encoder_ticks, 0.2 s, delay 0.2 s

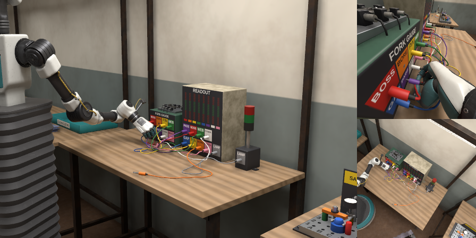R joints 25 11 55 -37 -76 135, 516 -476 880, 46 -26 -85, -50 -86 -1, 0, tips 14 37 106, 19 57 107, 6 45 62, -10 42 56, -22 42 51. Torso joints 457. Base. Camera -1397 -1387 1435, 91 37 -21, 37 -93 0
2338,2178,2676,1626,1185,3580,0,14,37,106,19,57,107,6,45,62,-10,42,56,-22,42,51,457,0,0,2048

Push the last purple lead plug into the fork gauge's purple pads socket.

2362,2180,2641,1623,1204,3583,0,22,63,86,24,34,90,6,45,62,-10,41,57,-21,42,51,457,0,0,2048
